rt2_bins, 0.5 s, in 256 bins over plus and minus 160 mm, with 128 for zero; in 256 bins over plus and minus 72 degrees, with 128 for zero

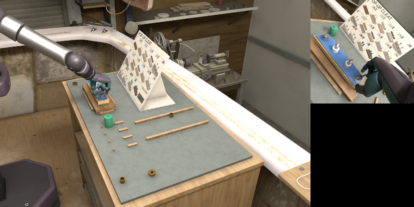R 555 -347 98, 3 0 -100, 95 31 3, 24, tips 15 19 124, 15 74 125, 6 43 74, -10 40 63, -21 39 59. Base. Camera 275 -1570 792, 36 78 -52, 91 -42 0

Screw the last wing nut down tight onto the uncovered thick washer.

0 127 129 135 128 130 123 189 128 128 128 128 128 128 128 128 128 128 128 130 128 128 129 128 128 128
